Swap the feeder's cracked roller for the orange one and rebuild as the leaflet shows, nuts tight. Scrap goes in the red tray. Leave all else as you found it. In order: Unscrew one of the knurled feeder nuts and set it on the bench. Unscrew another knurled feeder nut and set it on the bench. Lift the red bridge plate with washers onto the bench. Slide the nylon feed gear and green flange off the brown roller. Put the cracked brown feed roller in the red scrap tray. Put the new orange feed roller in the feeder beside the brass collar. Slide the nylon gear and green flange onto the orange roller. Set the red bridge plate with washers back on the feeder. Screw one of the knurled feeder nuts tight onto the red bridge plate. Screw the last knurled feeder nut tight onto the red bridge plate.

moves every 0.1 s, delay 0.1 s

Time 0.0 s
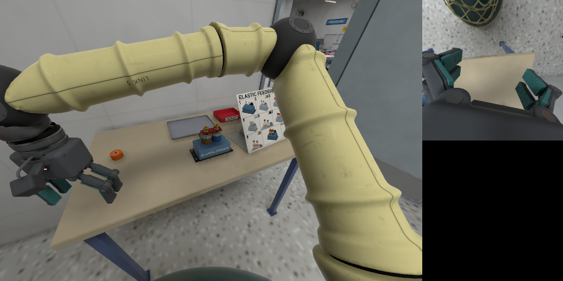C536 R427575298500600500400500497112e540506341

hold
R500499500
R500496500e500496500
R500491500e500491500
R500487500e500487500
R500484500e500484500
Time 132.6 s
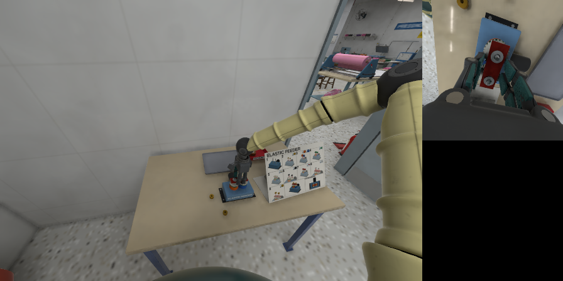C536 R540661381500600500482500598041e616522334

R500480500
R497477500
R491479499500503499500
R482486496500506499500
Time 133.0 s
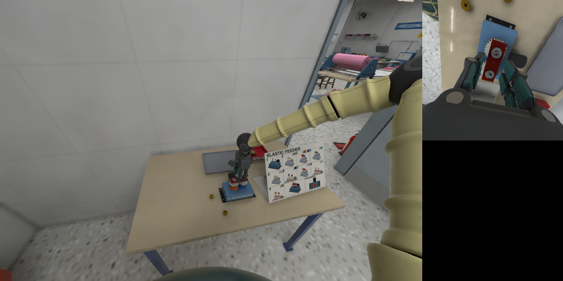C536 R539652381500600501483499598041e617518331

R469494494500510500500
R459503492500513500500e462491515
R453512491500514500500e452494520
R452519490500514500500e449500523
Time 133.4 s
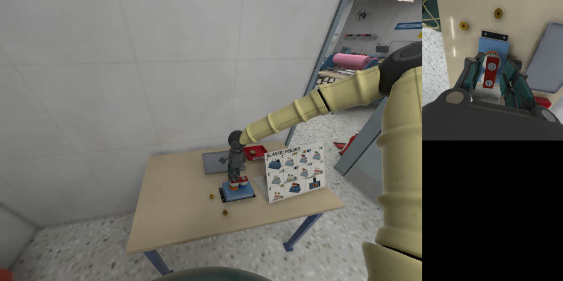C536 R524651378500600501499499600041e601514337

R456526491500514500500e449505523
R462534492500514501500e450511522
R469541494500514501500
R477543495500514501500
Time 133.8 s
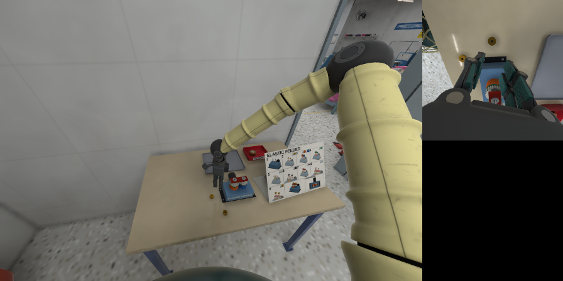C536 R506664375501600500521500598041e579518347

R485540497501514501500
R493534498501513501500
R498525499500509500500
R499515500500505500500
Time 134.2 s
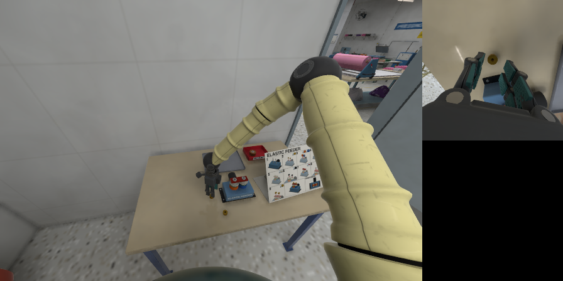C536 R501680373500600500540500592041e567526353

R500506500
hold
hold
hold
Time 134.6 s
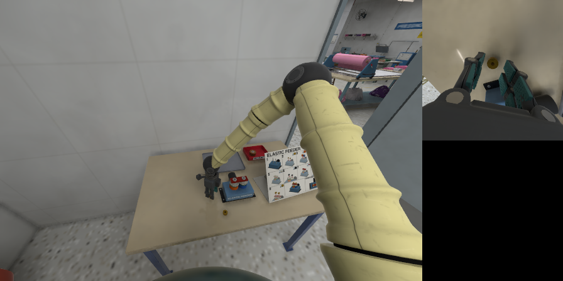C536 R500683373500600500542500591041e566527354

R500508500
R500515500e491509505
R500517500e489509505
R499514501e492508504
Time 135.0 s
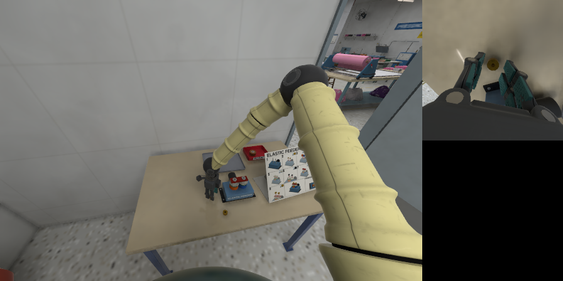C536 R500688373500600500542500591041e563530355

R500508500
hold
R500500500
R500500500500501500470
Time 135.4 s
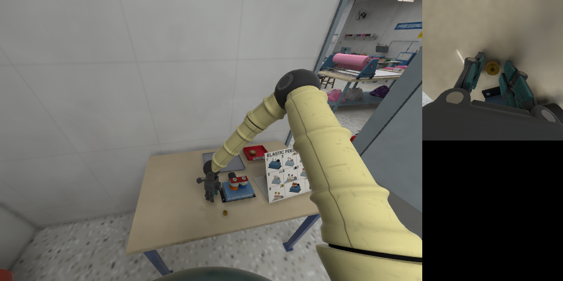C536 R500691374500600500542500591041e562532356

hold
hold
hold
hold
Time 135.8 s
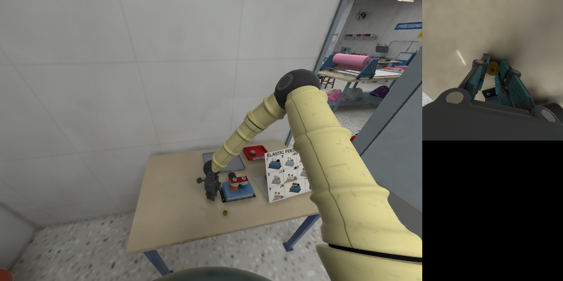C536 R500691374500600500543500590022e563532356

hold
R499496499
R499490499500498500500
R500483500500492500500
R501477501500484500500
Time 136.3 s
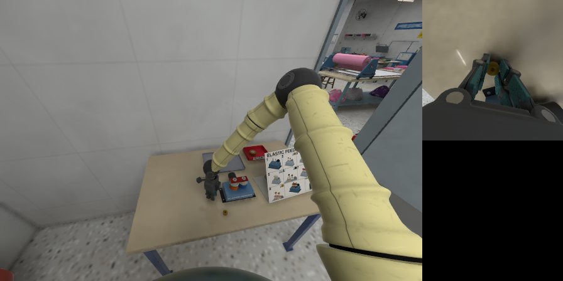C536 R500688373500600500540500591022e565529355

R504471501500471500500
R506467501500459500500
R510466502500455500500
R513466503499455500500e539493488
